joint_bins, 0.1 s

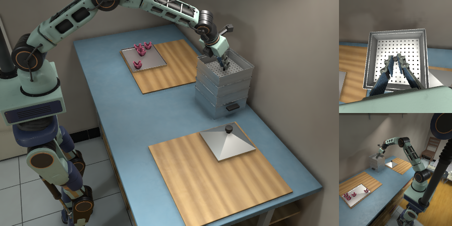R joints 16 50 1 65 29 42 -54, 777 -122 1075, 51 19 -84, 35 -94 -1, 15. Torso joints 445. Base. Camera 118 -1148 1822, 28 71 -65, 93 -37 0

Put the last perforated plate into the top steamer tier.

128 128 128 129 128 127 127 0 128 128 128 128
